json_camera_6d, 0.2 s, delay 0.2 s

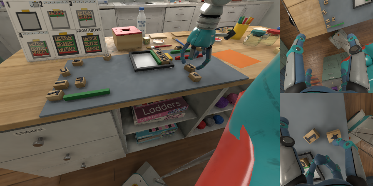R 207 -118 414, 0 71 70, -75 47 -47, 68, tips 0 -98 105, 30 0 124, 0 -17 79, -30 0 123. L -321 -316 -58, 0 71 70, 74 -47 47, 126, tips 0 73 123, 73 0 123, 0 -73 123, -73 0 123. Base. Head -42 45. Camera 275, 0 -71 -71
{"right": {"position": [0.207, -0.118, 0.414], "rotation": [0.665, 0.528, -0.528, -0.747, 0.467, -0.474], "gripper": 0.068, "thumb": [0.000, -0.098, 0.105], "index": [0.030, 0.000, 0.124], "middle": [0.000, -0.017, 0.079], "ring": [-0.030, 0.000, 0.123]}, "left": {"position": [-0.321, -0.316, -0.058], "rotation": [-0.669, -0.520, 0.530, 0.743, -0.472, 0.474], "gripper": 0.126, "thumb": [0.000, 0.073, 0.123], "index": [0.073, 0.000, 0.123], "middle": [0.000, -0.073, 0.123], "ring": [-0.073, 0.000, 0.123]}, "base": [0.000, 0.000, 0.000], "head": [-0.732, 0.784]}

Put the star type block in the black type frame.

{"right": {"position": [0.230, -0.100, 0.396], "rotation": [0.257, 0.680, -0.687, -0.966, 0.177, -0.186], "gripper": 0.068, "thumb": [0.000, -0.098, 0.105], "index": [0.030, 0.000, 0.124], "middle": [0.000, -0.017, 0.079], "ring": [-0.030, 0.000, 0.123]}, "left": {"position": [-0.321, -0.316, -0.058], "rotation": [-0.669, -0.521, 0.529, 0.743, -0.473, 0.474], "gripper": 0.126, "thumb": [0.000, 0.073, 0.123], "index": [0.073, 0.000, 0.123], "middle": [0.000, -0.073, 0.123], "ring": [-0.073, 0.000, 0.123]}, "base": [0.000, 0.000, 0.000], "head": [-0.731, 0.784]}
